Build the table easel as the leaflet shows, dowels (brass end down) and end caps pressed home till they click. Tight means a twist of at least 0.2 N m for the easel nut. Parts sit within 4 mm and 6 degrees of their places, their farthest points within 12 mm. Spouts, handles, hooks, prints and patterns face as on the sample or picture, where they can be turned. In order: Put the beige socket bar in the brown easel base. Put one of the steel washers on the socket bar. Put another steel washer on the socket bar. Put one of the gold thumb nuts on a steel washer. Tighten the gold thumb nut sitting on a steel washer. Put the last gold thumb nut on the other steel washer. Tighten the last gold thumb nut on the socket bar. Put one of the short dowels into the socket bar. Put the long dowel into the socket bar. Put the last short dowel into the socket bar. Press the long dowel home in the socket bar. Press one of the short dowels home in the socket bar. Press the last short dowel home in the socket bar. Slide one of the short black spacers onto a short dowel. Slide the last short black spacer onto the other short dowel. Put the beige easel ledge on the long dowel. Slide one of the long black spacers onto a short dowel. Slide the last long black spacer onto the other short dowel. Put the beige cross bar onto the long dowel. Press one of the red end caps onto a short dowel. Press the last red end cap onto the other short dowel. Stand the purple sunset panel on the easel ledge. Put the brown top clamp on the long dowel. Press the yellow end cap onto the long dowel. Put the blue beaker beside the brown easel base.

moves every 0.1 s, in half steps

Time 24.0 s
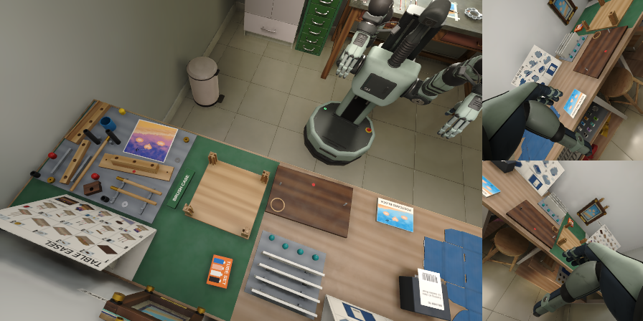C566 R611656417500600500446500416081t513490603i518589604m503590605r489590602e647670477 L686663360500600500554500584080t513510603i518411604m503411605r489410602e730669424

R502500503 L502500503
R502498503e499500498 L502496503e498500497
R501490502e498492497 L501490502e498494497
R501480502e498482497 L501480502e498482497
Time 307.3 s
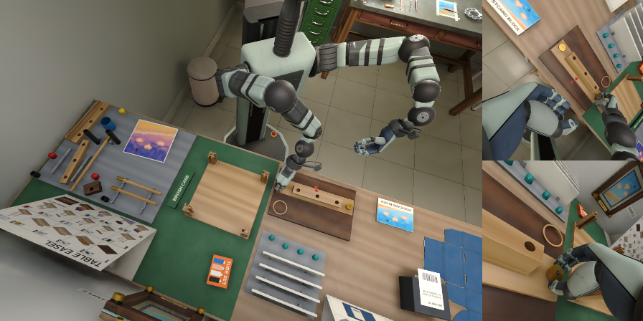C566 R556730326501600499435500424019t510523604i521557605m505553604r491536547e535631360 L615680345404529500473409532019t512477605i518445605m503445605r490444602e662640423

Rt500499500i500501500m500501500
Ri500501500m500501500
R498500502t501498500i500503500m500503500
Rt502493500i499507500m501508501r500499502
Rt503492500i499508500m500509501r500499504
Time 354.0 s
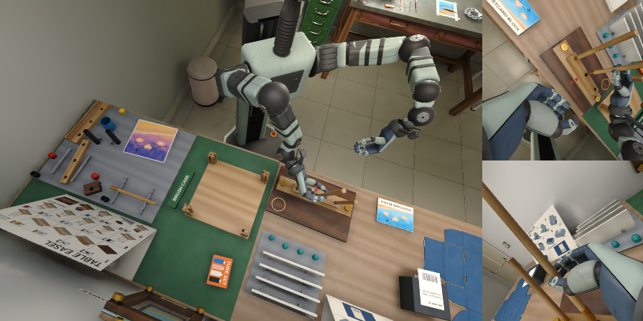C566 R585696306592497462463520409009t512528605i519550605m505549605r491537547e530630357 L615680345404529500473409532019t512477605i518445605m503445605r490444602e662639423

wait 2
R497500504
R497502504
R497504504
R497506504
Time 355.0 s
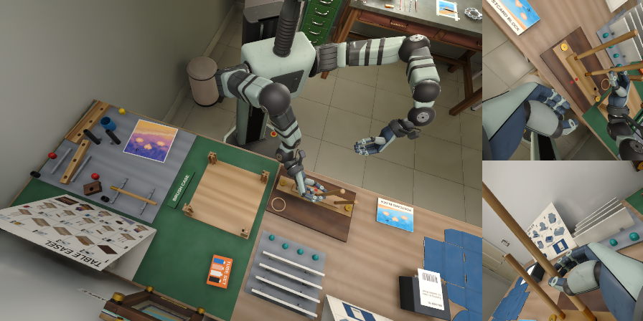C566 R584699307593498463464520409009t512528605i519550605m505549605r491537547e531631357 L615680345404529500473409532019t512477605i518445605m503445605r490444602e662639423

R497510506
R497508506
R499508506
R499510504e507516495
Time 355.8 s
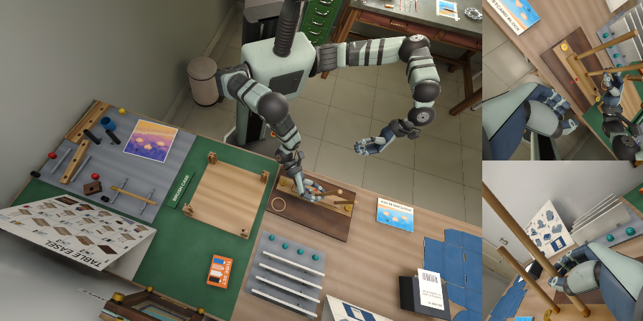C566 R585704308593498463464520409009t512528605i519550605m505549605r491537547e531636353 L615680345404529500473409532019t512477605i518445605m503445605r490444602e662640423

hold
hold
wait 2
Rt500507498i500498499m500496498
Rt499500500i500499500m500499500
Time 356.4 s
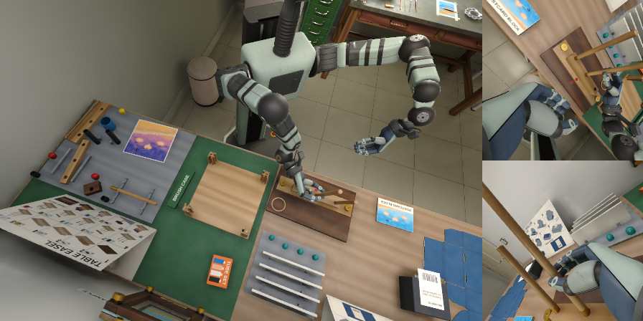C566 R585704308593498463464520409009t512528605i519550605m505549605r491537547e531636353 L615680345404529500473409532019t512477605i518445605m503445605r490444602e662640423

Rt500499500i500501500m500501500
hold
Rt500500499i500502500m500501500
Rt500499500m500501500
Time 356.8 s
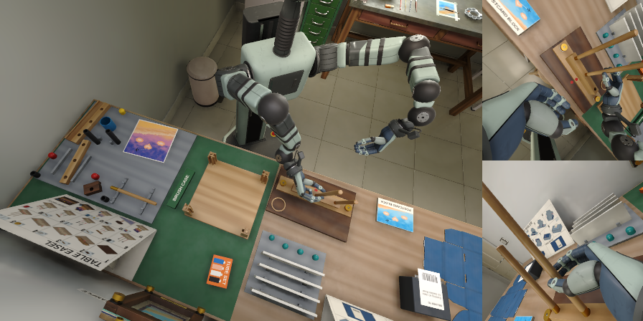C566 R585704308593498463464520409013t512526605i520551605m505550605r491537547e531636353 L615680345404529500473409532019t512477605i518445605m503445605r490444602e662640423

Rt500495500i500505500m500506500
Rt500492500i500508500m500510500r500499504
Rt500494500m500508500
Rr500499504
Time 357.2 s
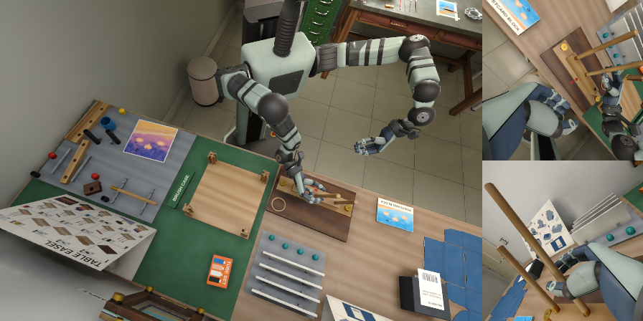C566 R585704308593498463464520409026t512520605i520558605m505559605r491536550e531636353 L615680345404529500473409532019t512477605i518445605m504445605r490444602e662640423

Ri500501500r500499504
Rr500499504
R493500505
R486500508r500499502
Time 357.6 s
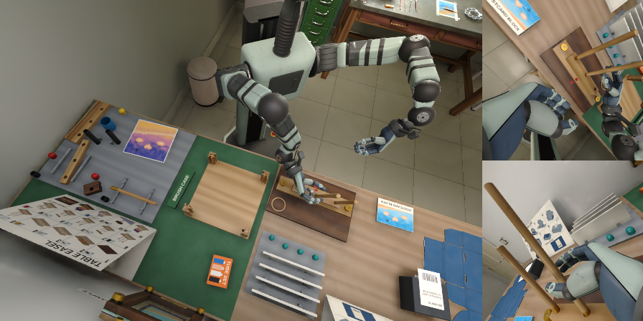C566 R585704308593498463464520409029t512519605i520560605m505560605r491534554e531636353 L615680345404529500473409532019t512477605i518445605m504445605r490444602e662640423

R484500507e484504489
Re472502485
Re468500484
Re470500487
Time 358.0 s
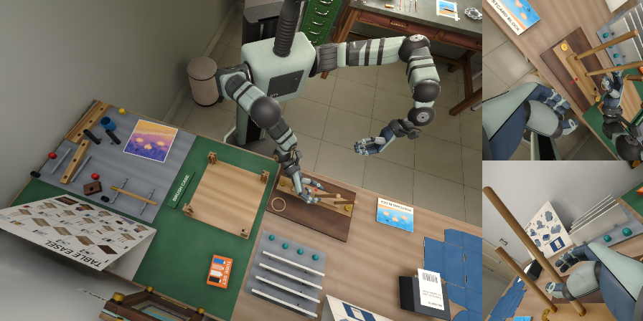C566 R583704309593498463464520409029t512518605i520559605m505560605r491534555e524637350 L615680345404529500473409532019t512477605i518445605m503445605r490444602e662640423

Re473500489
Re468502488
hold
Re483504493
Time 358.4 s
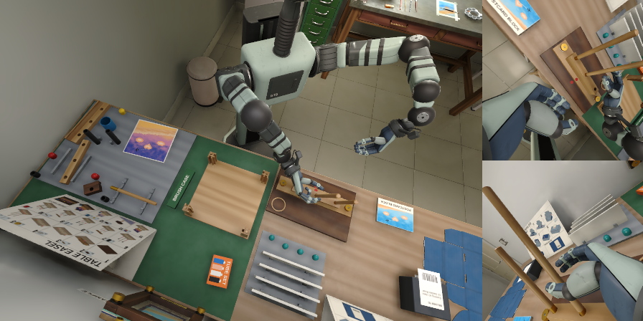C566 R583704309593498463464520409029t512518605i520559605m505560605r491534555e519637347 L615680345404529500473409532019t512477605i518445605m503445605r490444602e662640423

R493498505t501502500i500498500m500498500
R474498510t501506499i500499500m500498499
R459496511t501502500i500501500m500499500
R455488500501500504500i500499500
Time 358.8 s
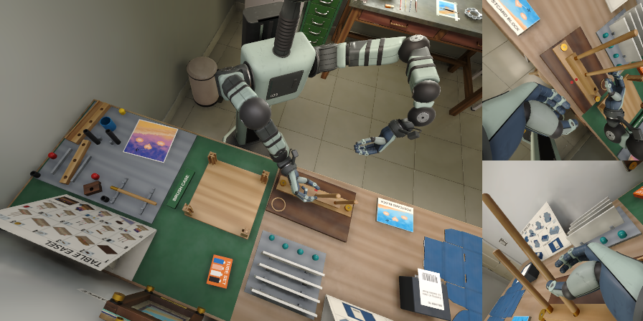C566 R578704310593498463464520409024t513522604i520559605m505558605r491534555e519634349 L615680345404529500473409532019t512477605i518445605m503445605r490444602e662640423

R455478480501500506500t500499500m501500500
R455468456503500509500e561448568
R454458439504500513500m500499500e558458565
R450456436504500515500e514470535
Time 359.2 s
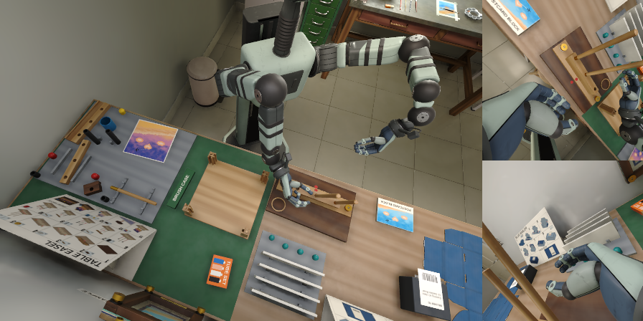C566 R570698302593506463463519409024t513521605i520557605m506558605r491534555e529624362 L615680345404529500473409532019t512477605i518445605m504445605r490444602e662640423

R439460443504498515500e473478505
R421476466507498517500e460484495
R407488488506496521500
R400496505506496523500
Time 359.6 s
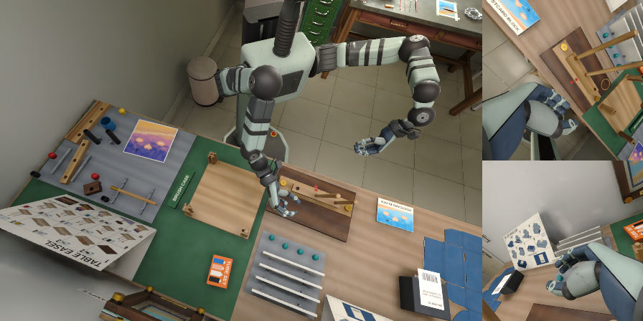C566 R554693294592520465462517409024t513521605i520557605m505558605r491534555e523620363 L614680345404529500472409532019t512477605i518445605m503445605r490444602e662640423

R396502512508496526500
R394504514508498526500
R394504514508498526500
R394504512506496525500
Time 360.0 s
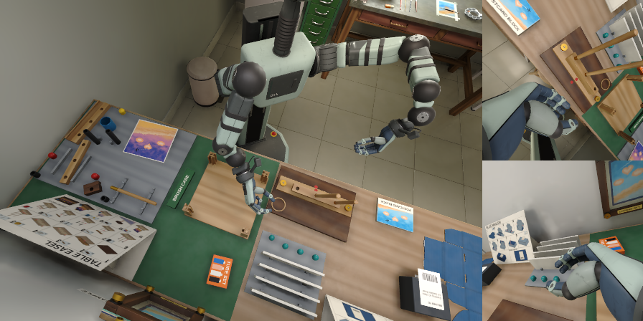C566 R532694296587538468460515409024t513521605i520557605m505558605r491534555e511616362 L615680345404529500473409532019t512477605i518445605m504445605r490444602e662640423

R394504512506496525500
R394506514508496526500e457492503
R396504514508496526500e465494502
R394504512508498526500
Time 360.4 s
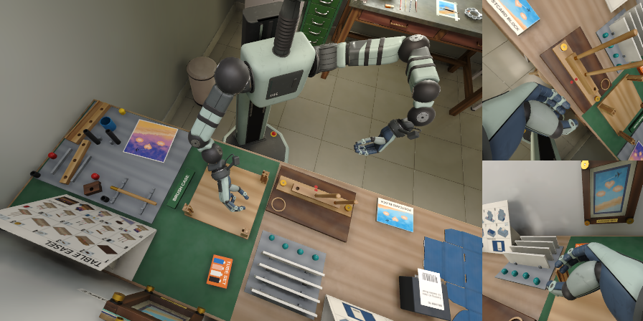C566 R510696298579555473461512409024t513521605i520557605m505558605r491534555e500614363 L614680345404529500472409532019t512477605i518445605m503445605r490444602e662639423

R396504512508498526500
R396504512508496526500
R396504512508496526500
R396504512506498525500
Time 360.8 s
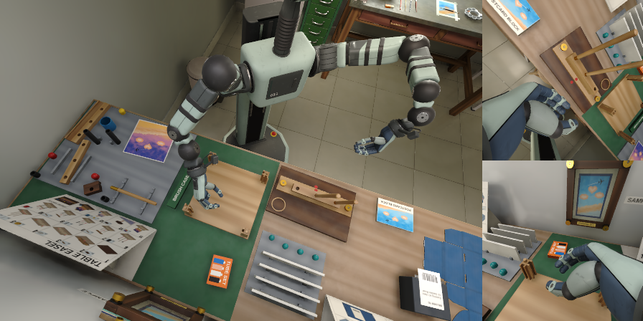C566 R487698301567571478461509409024t513521605i520557605m505558605r491534555e492613363 L614680345404529500472409532019t512477605i518445605m504445605r490444602e662639423

R398506513506498525500
R398508515508498526500e473514489
R400510515508496526500e474518487
R402518515508496526500
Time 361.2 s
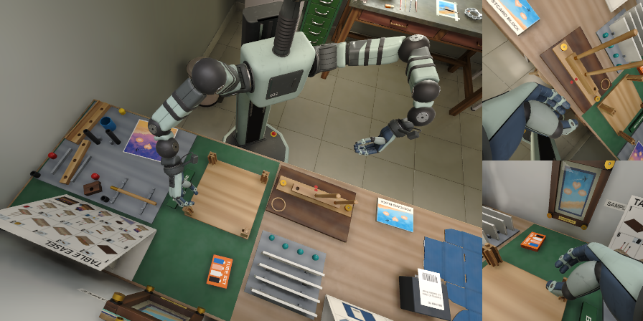C566 R465700303553583483461507408024t513521605i520557605m505558605r491534555e486616362 L614680345404529500472409532019t512477605i518445605m503445605r490444602e662640423

R406524516506498525500
R408528516506498525500
R407530518506498525500
R409530519506498523500
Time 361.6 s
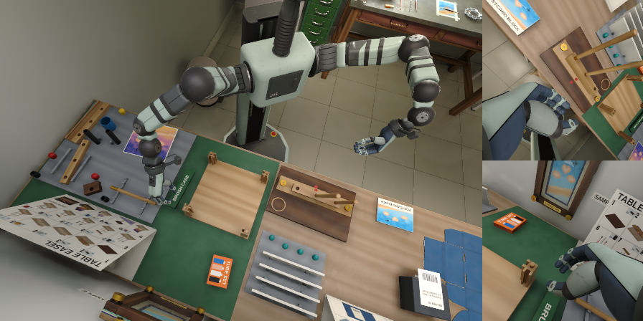C566 R447705306540591488462504408024t513521605i520557605m505558605r491534555e478621360 L614680345404529500472409532019t512477605i518445605m503445605r490444602e662640423

R409530519506498523500
R409528519506498523500
R409530519508498526500
R407530518508498526500
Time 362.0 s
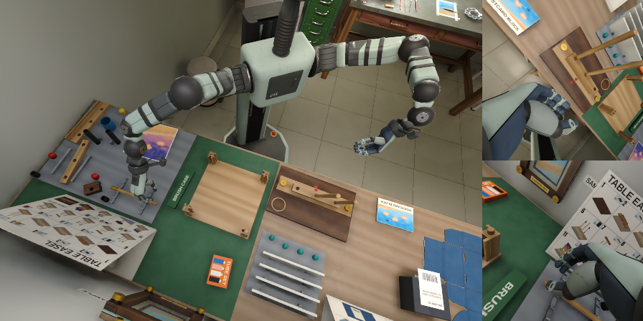C566 R425713310521598494463502407024t513521605i520557605m505558605r491534555e469627358 L614680345404529500472409532019t512477605i518445605m503445605r490444602e662640423

R410530517506496523500
R412528517506496523500
R422526517504498521500
R441518512503500517500
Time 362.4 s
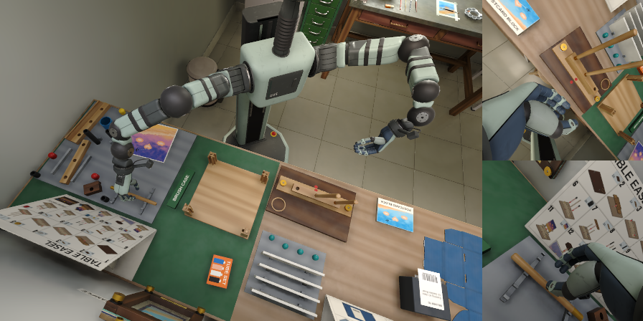C566 R406719313505600499465501406024t513521605i520557605m505558605r491534555e461635357 L614680345404529500472409532019t512477605i518445605m503445605r490444602e662640423

R464510508502500511500
R485502505501500506500
hold
hold
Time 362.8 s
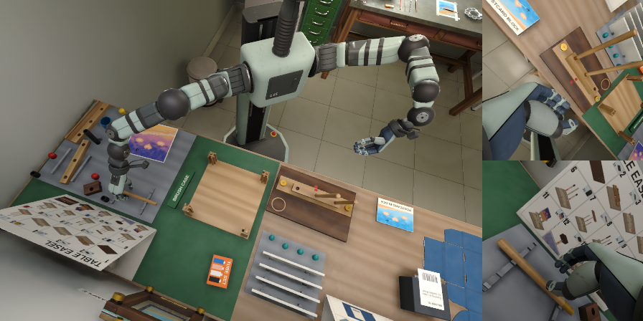C566 R400721314500600500465500406024t513521605i520557605m505558605r491534555e459638357 L614680345404529500472409532019t512477605i518445605m503445605r490444602e662640423

hold
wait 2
R504498503
R506498503
hold
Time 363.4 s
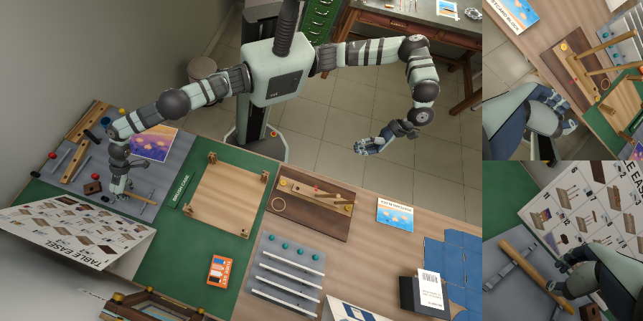C566 R401721314500600500465500406024t513521605i520557605m505558605r491534555e459637357 L614680345404529500472409532019t512477605i518445605m503445605r490444602e662640423

hold
hold
R500508502
R502520502
R502534500500498500500
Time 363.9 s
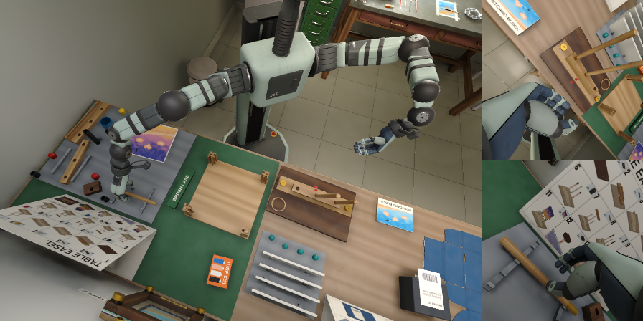C566 R401724314500600500465500406024t513521605i520557605m505558605r491534555e459639356 L614680345404529500472409532019t512477605i518445605m503445605r490444602e662640423

R502542500
R502540502
R502532502
R502520502
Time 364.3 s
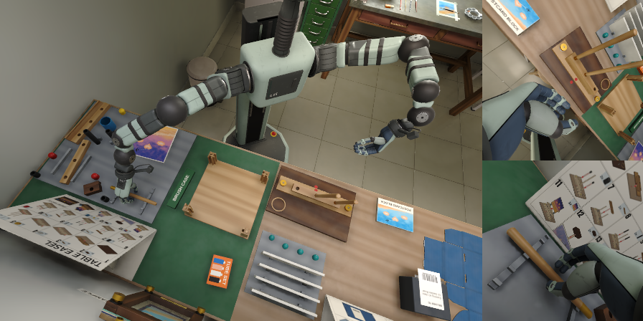C566 R401732314500600500466500406024t513521605i520557605m505558605r491534555e457643356 L614680345404529500472409532019t512477605i518445605m503445605r490444602e662640423

R502512502
hold
hold
Rt500502500i500499500m500498500
Rt500505500i500496500m500495500
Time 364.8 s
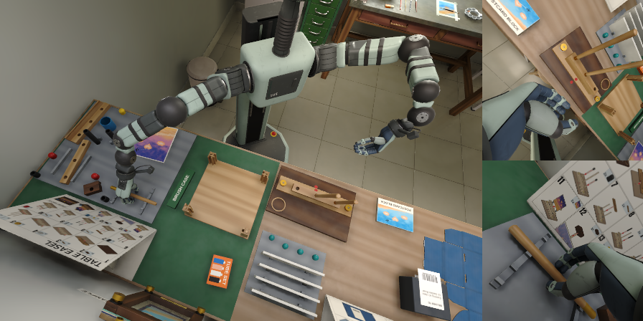C566 R401734314500600500466500406024t513521605i520557605m505557605r491534555e456644355 L614680345404529500472409532019t512477605i518445605m503445605r490444602e662640423

hold
Rt500505500i500496500m500495500
Rt500504500i500496500m500495500
Rt500504500i500496500m500495500
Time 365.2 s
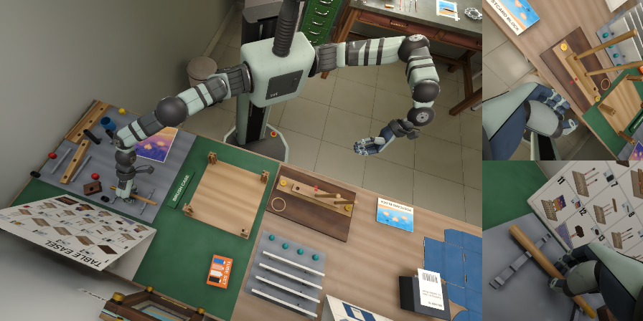C566 R401733314500600500466500406013t513527605i520553605m505552605r491534555e456644355 L614680345404529500472409532019t512477605i518445605m503445605r490444602e662640423

Rt500501500i500496500m500499500
Rt499500500i500495500
Rt500504499i500499500m500497499
Rt500510497i500498499m500495498r500500499
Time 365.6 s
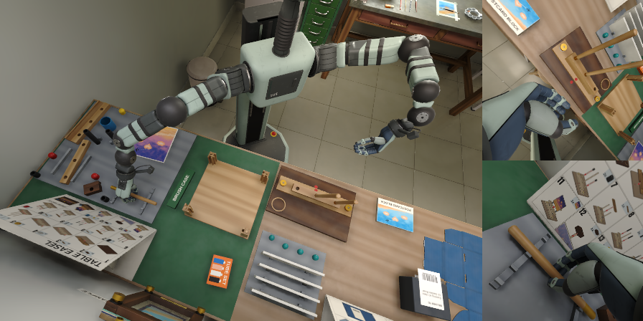C566 R401733314500600500466500406012t513526605i520550606m505551606r491534555e456644355 L614680345404529500472409532019t512477605i518445605m503445605r490444602e662640423

Rt501515495i499496498m500493497r500500497
Rt501515495i499495498
Ri499494498m500493497
R502494502t501513496r500500498
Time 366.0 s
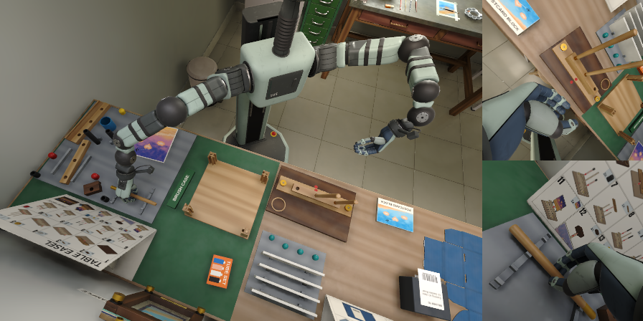C566 R401733314500600500466500406009t513528604i520550605m506550606r491534552e456644355 L614680345404529500472409532019t512477605i518445605m503445605r490444602e662640423

R502488502r500500498e507500495
R502474502r500500498
R500466502
R502466502r500501498
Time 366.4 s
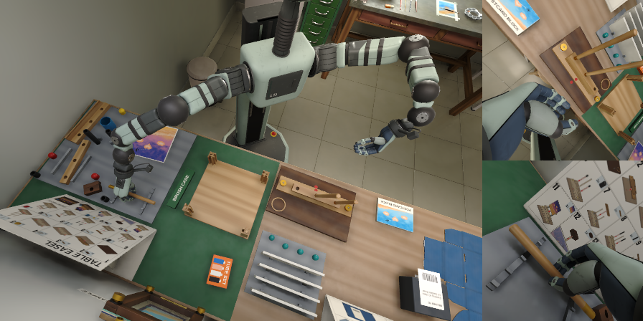C566 R401728314500600500466500406009t513528604i520550605m506550606r492534550e458643355 L614680345404529500472409532019t512477605i518445605m503445605r490444602e662640423

R501474504
R501484504
Rt502513496r500501498
hold
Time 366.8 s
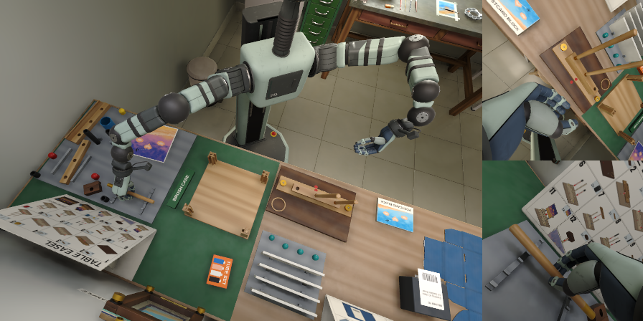C566 R401726314500600500466500406009t513528604i520550605m506550606r491535548e459641356 L614680345404529500472409532019t512477605i518445605m504445605r490444602e662640423

hold
R508490501498498498500
R518482501499498494500
R536468502502498488500
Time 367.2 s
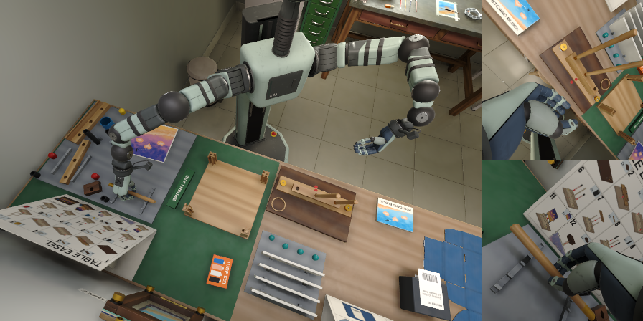C566 R404724314503600500467501406009t514528604i520550605m506550605r491536547e459639356 L614680345404529500472409532019t512477605i518445605m504445605r490444602e662640423

R551456501503496484500
R565446501501496480500
R571440502502496478500
R575436501502494476500
